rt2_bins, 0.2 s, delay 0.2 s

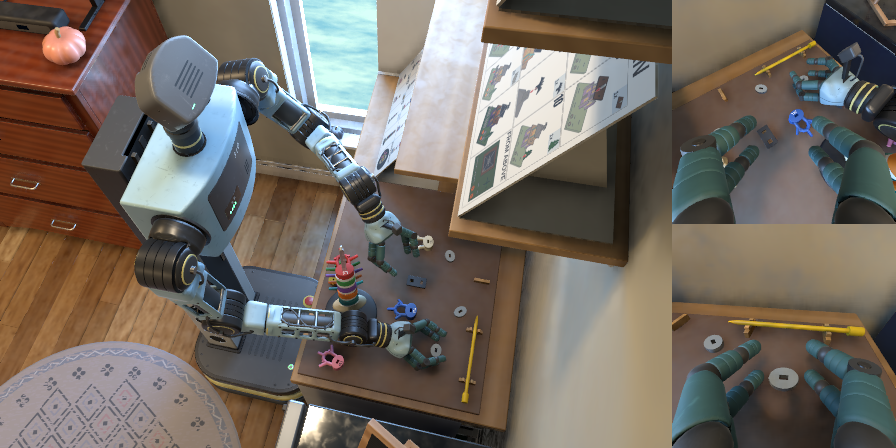R 602 -137 799, 91 11 -39, 13 -99 1, 46, tips 19 -31 131, 19 31 131, -19 31 131, -19 -31 131. L 478 17 927, 52 -37 -76, -58 -82 0, 57, tips 19 37 131, 19 -36 131, -19 -36 131, -19 36 131. Base. Camera 589 -631 2257, -19 47 -87, 97 24 -8

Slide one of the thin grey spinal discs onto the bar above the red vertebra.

0 128 128 127 128 128 128 151 128 128 128 128 128 128 128 128 128 128 127 129 128 128 128 128 128 128 125 128 128 128 128 128 128 128 128 128 128 128 128 128 128 128
